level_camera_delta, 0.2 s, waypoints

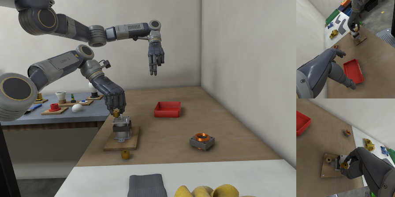R -134 227 674, 0 100 0, 89 0 -46, 9, tips 15 31 124, 16 65 125, 7 44 73, -10 40 65, -21 39 58. L 19 119 954, 0 100 0, 3 0 100, 96, tips 15 12 123, 24 -105 124, 6 -106 125, -10 -40 66, -21 -39 60. Base. Camera 326, -2 26 97, 100 6 0

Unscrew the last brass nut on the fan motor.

R499500500500446500491t501518495i502484495m500500497r500500496l501501496 L500500500t500500500i499500500r500501500l500500501 B500500500
